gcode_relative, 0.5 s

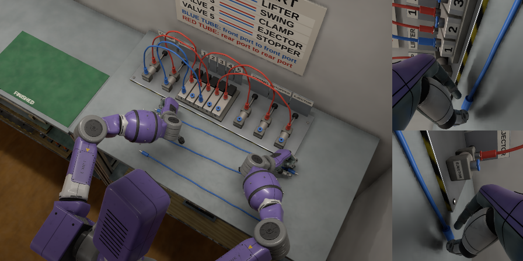R 689 -286 23, 8 -69 -72, 100 6 5, 11, tips 15 29 125, 15 65 126, 7 44 74, -10 40 66. L 655 277 24, -1 69 -72, -100 -6 -4, 11, tips 15 -28 124, 15 -65 126, 6 -43 74, -10 -40 66. Base. Camera 64 -297 1482, 36 25 -90, 52 -86 -3

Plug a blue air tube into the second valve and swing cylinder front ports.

T1 G91 G1 X0.3 Y0.0 Z-12.7 A-0.7 B-0.9 C-0.6 S7.8
T1 M100 (thumb) 1.8 3.3 -0.2
T1 M100 (index) 0.0 -4.3 0.1
T2 G91 G1 X0.1 Y0.0 Z-13.1 A1.0 B-0.9 C0.0 S8.5
T2 M100 (thumb) 1.0 -1.9 0.6
T2 M100 (index) -0.2 3.3 0.1
